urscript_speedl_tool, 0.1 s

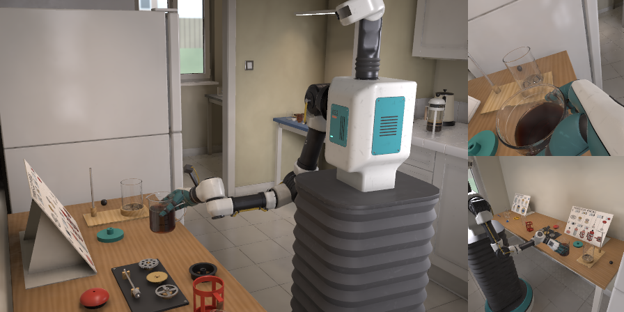R -249 604 1553, -81 57 -11, -13 0 99, 89, tips 14 -6 124, 21 101 126, 4 95 126, -13 93 122, -28 95 107. Base. Camera 686, 0 26 97, 100 -1 0

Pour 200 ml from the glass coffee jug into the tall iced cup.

speedl(in_tool([0.032, -0.001, -0.025, 0.00, 0.00, 0.00]), a=5)
rq_move(57)
set_thumb([0.000, 0.000, 0.000])
set_index([0.000, 0.000, 0.000])
set_middle([0.000, 0.000, 0.000])
set_ring([0.000, 0.000, 0.000])
set_little([0.000, 0.000, 0.000])
set_base([0.000, 0.000, 0.00])
